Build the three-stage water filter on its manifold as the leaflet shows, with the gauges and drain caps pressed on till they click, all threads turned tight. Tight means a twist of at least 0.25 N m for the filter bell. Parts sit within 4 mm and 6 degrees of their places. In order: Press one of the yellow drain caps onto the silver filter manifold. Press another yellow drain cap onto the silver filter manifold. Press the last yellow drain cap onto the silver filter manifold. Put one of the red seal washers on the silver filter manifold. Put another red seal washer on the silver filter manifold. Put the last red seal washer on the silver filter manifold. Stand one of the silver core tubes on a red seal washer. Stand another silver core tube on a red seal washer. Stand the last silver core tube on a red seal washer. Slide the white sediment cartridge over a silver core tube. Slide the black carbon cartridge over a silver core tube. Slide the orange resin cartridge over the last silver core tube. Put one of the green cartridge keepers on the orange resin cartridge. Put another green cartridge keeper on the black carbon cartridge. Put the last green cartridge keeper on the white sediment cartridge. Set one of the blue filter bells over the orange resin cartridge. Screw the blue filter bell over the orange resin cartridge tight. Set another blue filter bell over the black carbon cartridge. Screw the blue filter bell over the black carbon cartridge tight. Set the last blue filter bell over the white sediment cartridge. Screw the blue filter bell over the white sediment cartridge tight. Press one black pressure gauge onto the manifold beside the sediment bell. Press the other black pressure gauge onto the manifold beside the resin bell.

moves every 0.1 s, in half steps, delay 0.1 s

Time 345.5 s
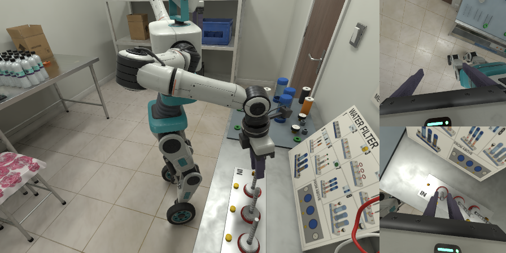C536 R552627358519598502510500400028e467544368 L511568579500600500521500402128e446517613

R500466500e493502502
R499442502
R501418502
R510422524
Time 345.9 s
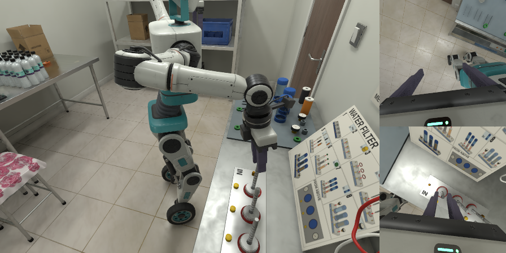C536 R552618358519598502510500400028e466544369 L511568579500600500521500402128e446516613

R523450561
R534476589
R538492597501500504500e545498482
R537500599501500504532e559506478
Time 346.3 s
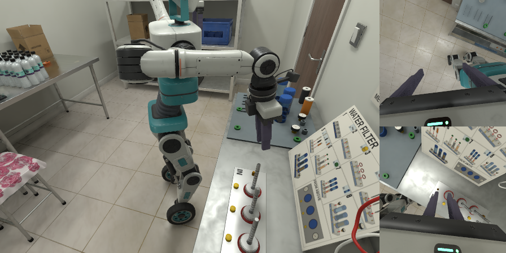C536 R558608372519598501509499400028e468540369 L511568579500600500521500402128e446516613

R537502599501500502500e567510478
R535504598501500502500e577516479
R535506598501500504500e590524479
R535506598501500504500e604542481
